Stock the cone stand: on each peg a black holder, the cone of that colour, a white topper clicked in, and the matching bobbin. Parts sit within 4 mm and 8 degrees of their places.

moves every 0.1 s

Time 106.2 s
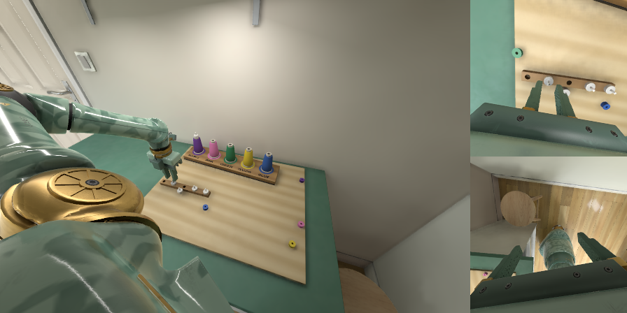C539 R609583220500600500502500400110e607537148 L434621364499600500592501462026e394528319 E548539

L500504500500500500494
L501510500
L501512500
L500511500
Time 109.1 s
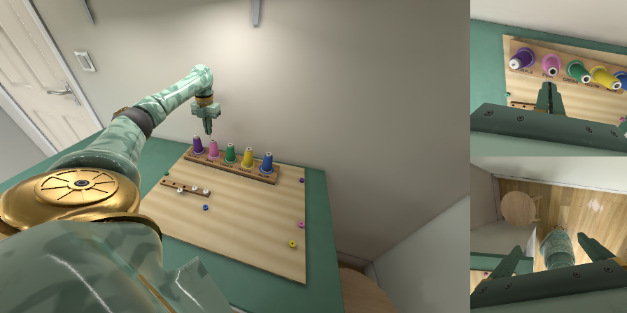C539 R609583220500600500502500400110e607537148 L468593407499600500593501463004e434551347 E548539

L507513508
L500509502
hold
hold
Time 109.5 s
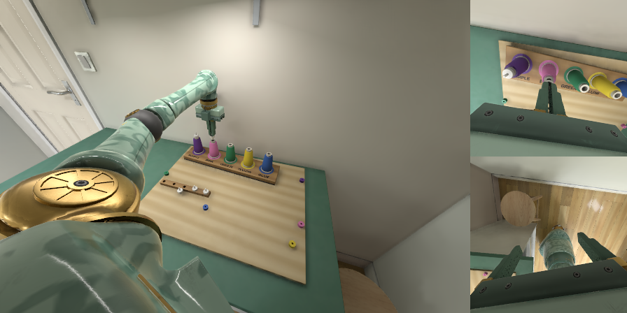C539 R609583220500600500502500400110e607537148 L471597411499600501593502463004e437553348 E548539

hold
hold
hold
L500501499
L501503499
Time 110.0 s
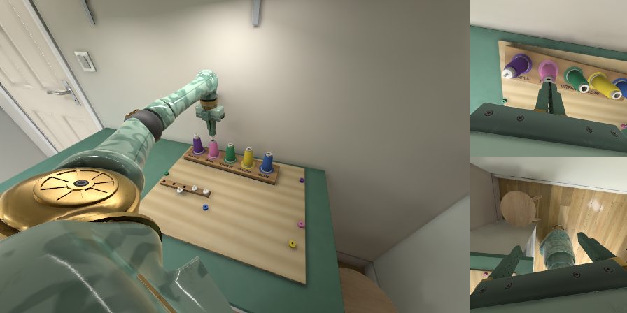C539 R609583220500600500502500400110e607537148 L471597411499600501593502463004e437553348 E548539

L500505499
L500507499
L500509500
L500511500e499501500
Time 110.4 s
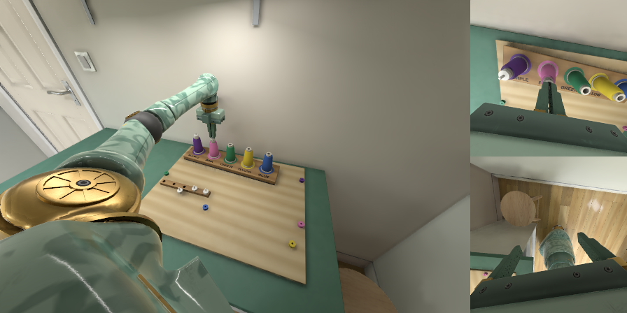C539 R609583220500600500502500400110e607537148 L472600410499600501593502463004e437554348 E548539

L500513500
L500516499
L500518499
hold
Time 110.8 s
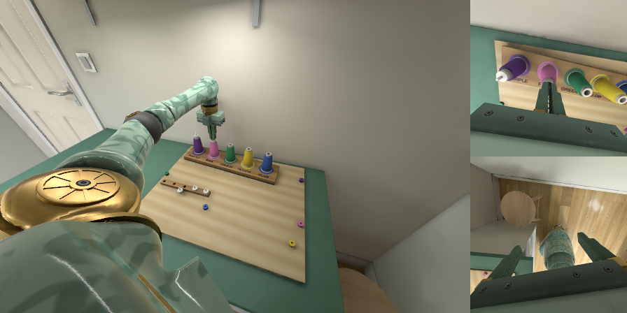C539 R609583221499600500502500400110e607537149 L472602412499600503593502463004e436554349 E548539

L499507500
L499495500
L500492500
L500492499
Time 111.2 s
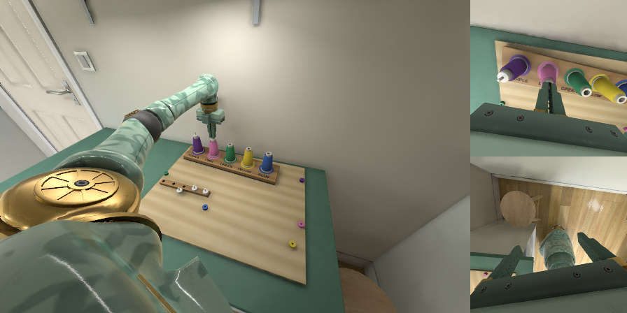C539 R609582220499600500502500400110e607537148 L472600410499600501593502463004e436553347 E548539

hold
hold
hold
hold
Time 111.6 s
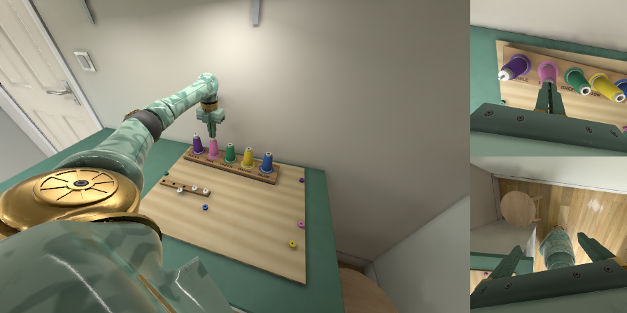C539 R609582220500600500502500400110e607537148 L472600410499600501593502463004e437553348 E548539

hold
L499504500
L498509500
L498507500
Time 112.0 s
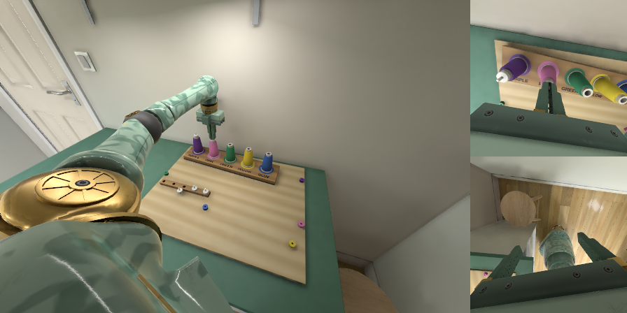C539 R609582220500600500502500400110e607537148 L471602411499600501593501463004e436554348 E548539

hold
hold
hold
L499501500500500500522
hold
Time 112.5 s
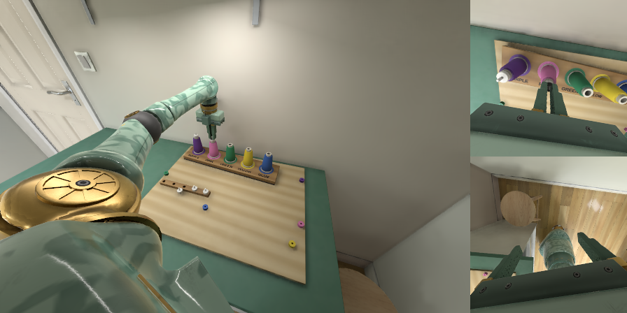C539 R609582220499600500502500400110e607537148 L471602411499600502593501463024e436554348 E548539

hold
hold
L500495499
L500489498
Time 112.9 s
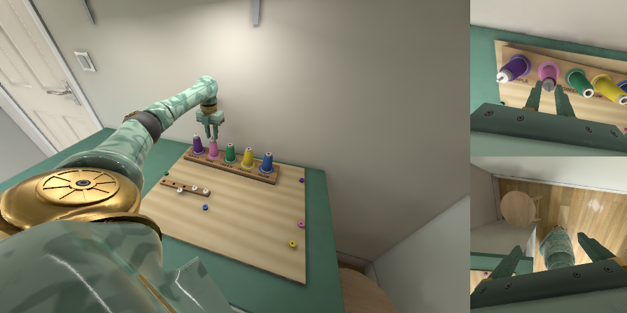C539 R609582220500600500502500400110e607537148 L471601411499600502593501463026e436554348 E548539

L495485490
L487487476
L480492464
L477496458
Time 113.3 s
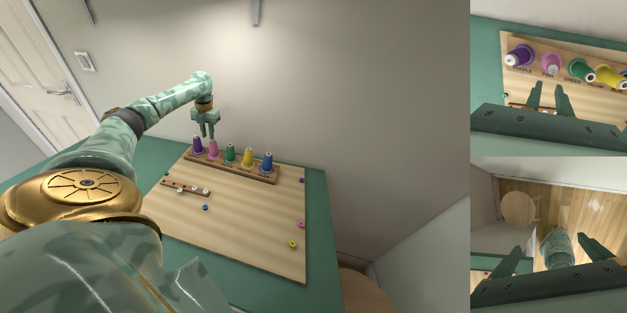C539 R609582220499600500502500400110e607537148 L467596401499600502593502463026e423549344 E548539

L477499456
L478501456
L477503456
L477506456
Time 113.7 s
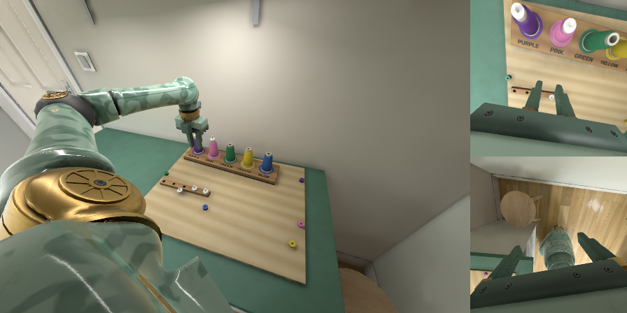C539 R609582220499600500502500400110e607537148 L457597383499600502593502462026e405536332 E548539

L478509457e475470471
L478513458e479477472
L479519461
L481526464
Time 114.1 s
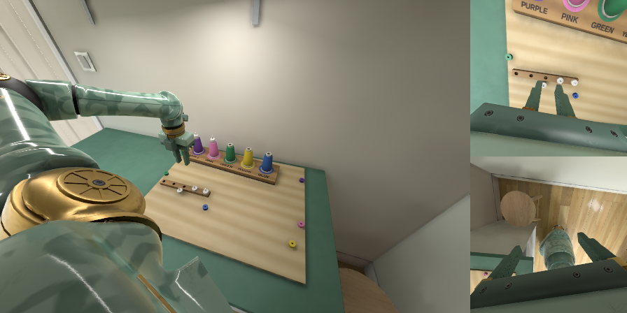C539 R609582220499600500502500400110e607537148 L448603365499600502593501462026e396525320 E548539

L485532471
L490537480499500500500
L494535489
L497525495
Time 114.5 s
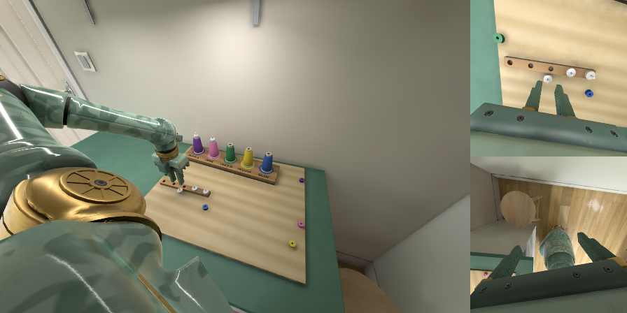C539 R609582220499600500502500400110e607537148 L443618355500600500593500462026e395524319 E548539

L499514499
hold
hold
hold
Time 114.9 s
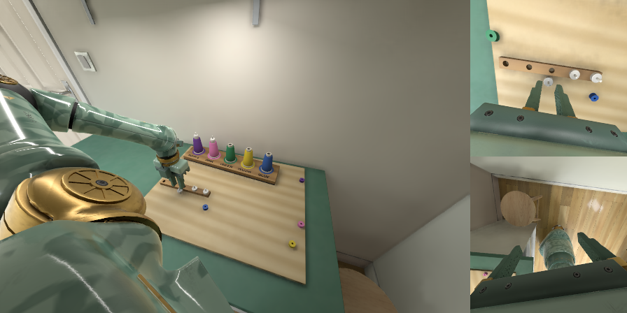C539 R609582220500600500502500400110e607537148 L443622355500600500592500462026e396525320 E548539

L500505500499500501494
L500510500
L500512500e501509504
L500511500
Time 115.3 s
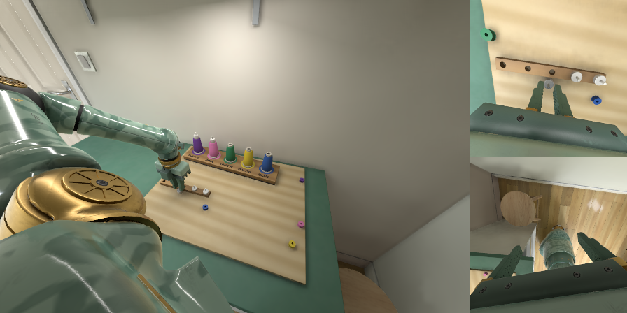C539 R609582220499600500502500400110e607537148 L443625355499600499592501462020e396528322 E548539

L500507500
hold
hold
hold
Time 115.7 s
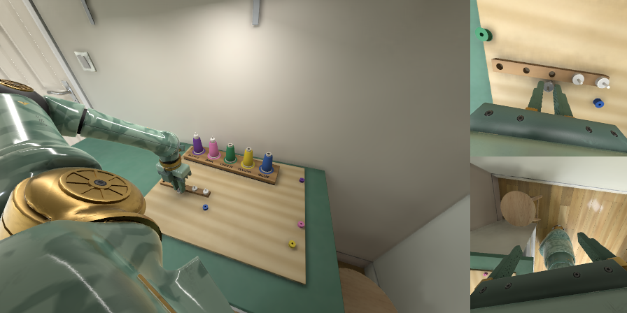C539 R609583220499600500502500400110e607537148 L443627355499600499592501462020e397529322 E548539

L499499499500501500480
hold
hold
hold
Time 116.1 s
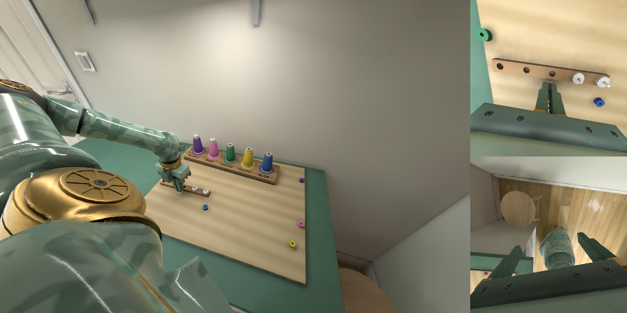C539 R609583220500600500502500400110e607537148 L443627355499600499592501461004e397529322 E548539

L500496500
L500490500500499500500
L502479502
L505466504
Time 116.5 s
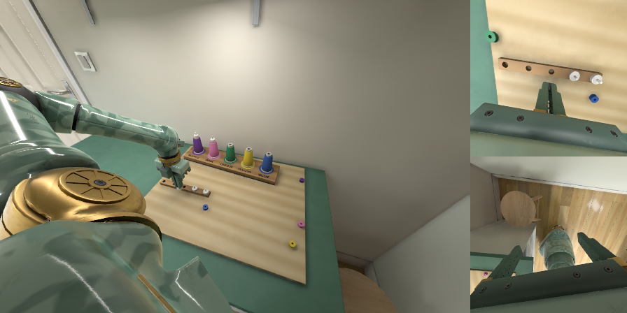C539 R609583220500600500502500400110e607537148 L444620356499600499593501462004e396527321 E548539

L509459507
L514458513
L520462519
L526467524500500499500
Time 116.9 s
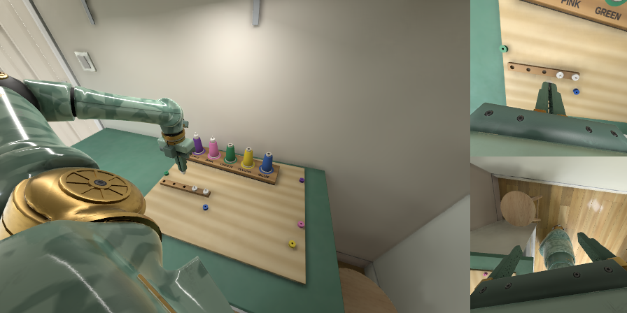C539 R609583220500600500502500400110e607537148 L450603362499600500592501462004e396525321 E548539

L530473528
L532479530
L534484531
L535488533
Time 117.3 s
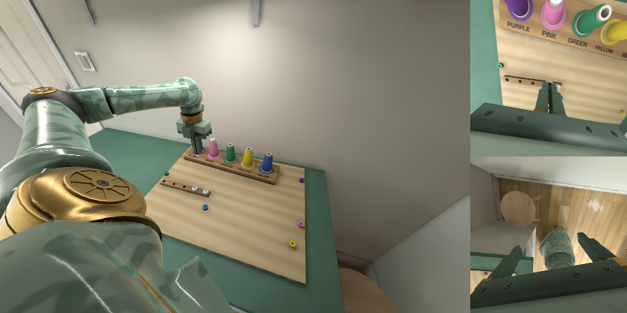C539 R609583220500600500502500400110e607537148 L464594376499600499593501462004e405535332 E548539

L535491533
L536494533e543535526
L537496533
L537497534
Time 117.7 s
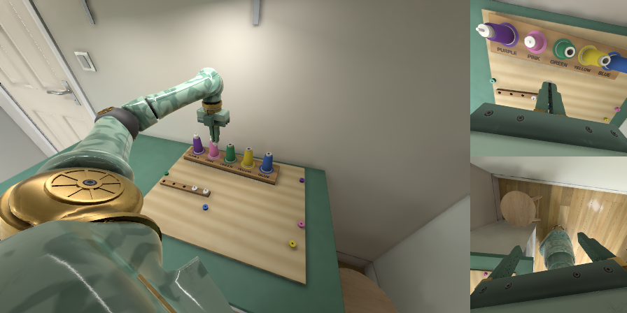C539 R609582220500600500502500400110e607537148 L478592389499600499593500463004e424550344 E548539

L536501533
L534506531502500501500
L525511522
L512514511
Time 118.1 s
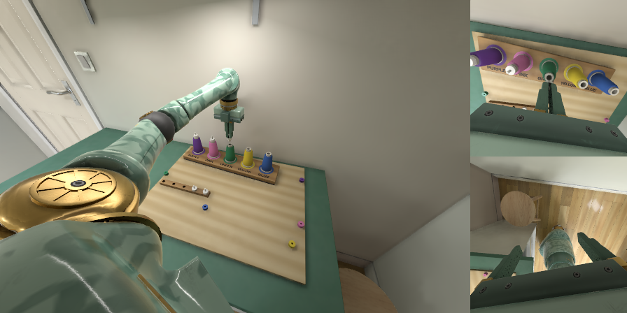C539 R609582220500600500502500400110e607537148 L492595402498600500593502463004e445555349 E548539

L503511503
hold
L500501500
hold
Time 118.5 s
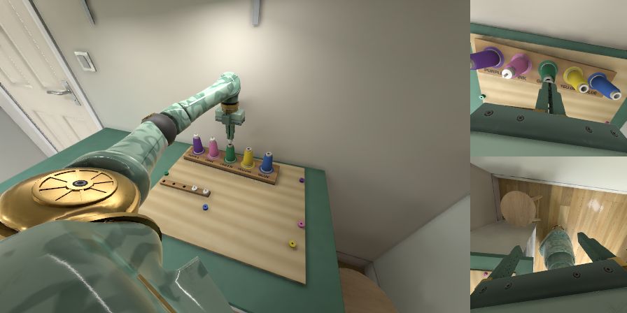C539 R609582220500600500502500400110e607537148 L492597402498600501593502463004e446556349 E548539

hold
hold
L499502499
L499505499
L499506499
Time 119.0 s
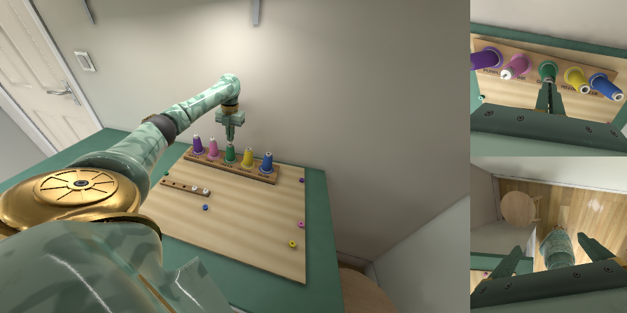C539 R609582220499600500502500400110e607537148 L492599402498600501593502463004e446557349 E548539

L499507500
L499508500
L500509500
L500512499
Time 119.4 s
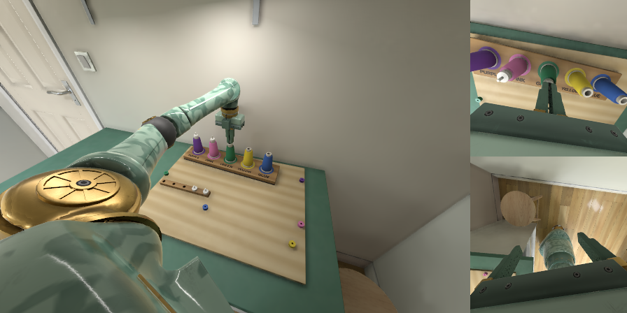C539 R609582220499600500502500400110e607537148 L492602402499600501593502463004e445558349 E548539

L500515499
L500517500
hold
L500506499
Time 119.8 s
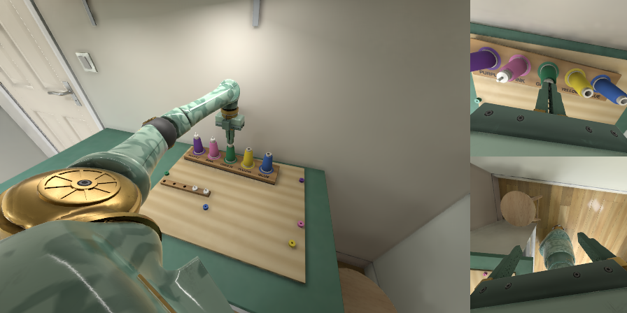C539 R609583221500600500502500400110e607537149 L492602403499600502593502463004e446559349 E548539

L500495499
L500492500
L499492499
hold
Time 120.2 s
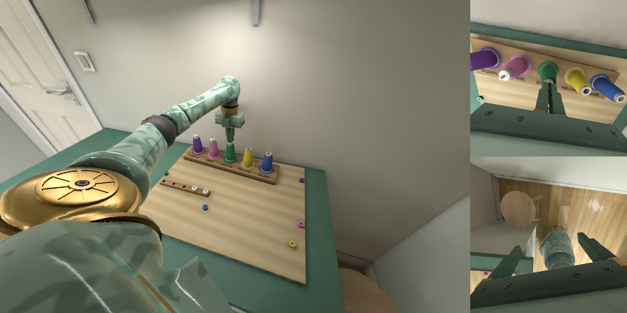C539 R609582220499600500502500400110e607537148 L492600402499600501593502463004e445557349 E548539

L500498500
hold
hold
hold
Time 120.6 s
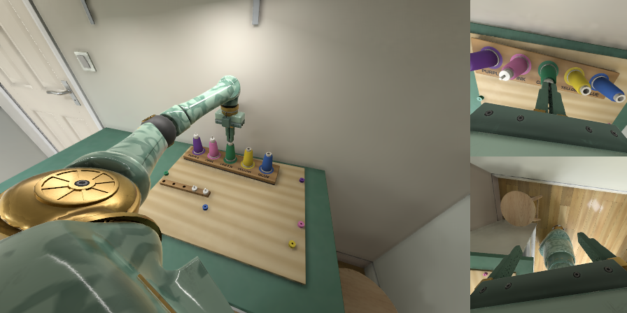C539 R609582220500600500502500400110e607537148 L492600402498600501593502463004e445557349 E548539

L499504500
L499509500
L499507500
hold
